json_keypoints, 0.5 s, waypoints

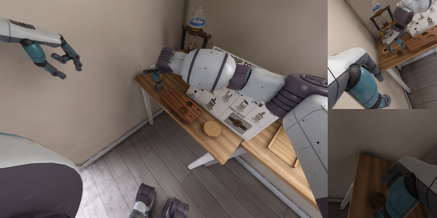R 702 253 56, -1 1 -100, 79 62 0, 63, tips 21 16 153, 30 100 155, 6 99 154. L 419 479 293, 0 0 -100, -94 35 0, 22, tips 21 -29 154, 22 -87 155, 9 -55 93. Base. Camera 220 25 554, 52 19 -83, 35 -94 0
{"right": {"points": [703.3, 252.7, 175.8, 669.4, 227.7, 56.0, 734.8, 279.0, 55.6], "thumb": [21.4, 16.1, 152.9], "index": [30.1, 99.8, 154.8], "middle": [5.5, 99.5, 154.4]}, "left": {"points": [419.2, 478.8, 412.9, 399.9, 486.3, 292.9, 438.9, 471.8, 293.0], "thumb": [21.3, -28.8, 153.6], "index": [22.2, -87.0, 155.0], "middle": [9.0, -54.6, 93.0]}, "base": [0.0, 0.0, 0.000]}

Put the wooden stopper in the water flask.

{"right": {"points": [706.5, 251.4, 145.8, 672.6, 226.6, 26.0, 738.2, 277.8, 25.7], "thumb": [21.5, 15.7, 152.9], "middle": [5.6, 99.5, 154.3]}, "left": {"points": [419.1, 478.8, 412.7, 400.0, 486.2, 292.6, 438.7, 471.9, 292.7], "thumb": [21.9, -29.0, 153.6], "index": [22.9, -86.5, 155.0], "middle": [9.0, -54.7, 93.2]}, "base": [0.0, -0.2, 0.000]}
